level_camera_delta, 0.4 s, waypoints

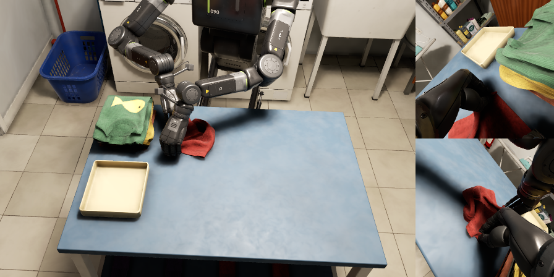R -97 1016 1044, 0 100 0, 39 0 -92, 0, tips 16 38 126, 21 54 127, 6 52 126, -13 47 121, -28 49 109. L -123 1016 901, -8 100 3, 41 1 91, 0, tips 17 -36 125, 22 -53 127, 3 -50 125, -13 -47 121, -27 -49 109. Base. Camera 1034, 1 73 69, 100 -2 0

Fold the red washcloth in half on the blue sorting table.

R502491501500500500500t506550468i497471485m499485492r500501500l500500500 L504491499501501500499t506454472i496529485m503513493r500499500l500500500 B500500500
